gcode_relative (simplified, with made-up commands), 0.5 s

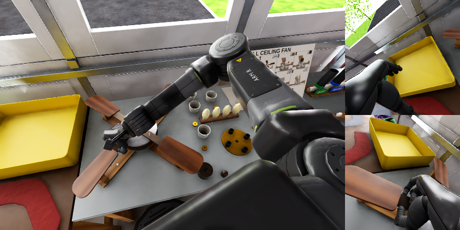R 383 37 107, -15 22 -96, 86 51 -1, 14, tips 16 26 107, 19 65 109, 6 45 63, -10 43 56, -22 42 51. L 446 352 325, 0 0 -100, -100 0 0, 96, tips 15 12 123, 21 -106 124, 4 -106 125, -13 -107 122, -28 -104 102. Base. Head -28 52. Camera 60 -33 650, 54 -29 -79, -47 -88 0

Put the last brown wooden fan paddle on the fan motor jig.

T1 G91 G1 X-0.2 Y-0.6 Z-7.9 A-5.1 B-3.2 C-0.1 S0.4
T2 G91 G1 X-0.3 Y-0.2 Z0.2
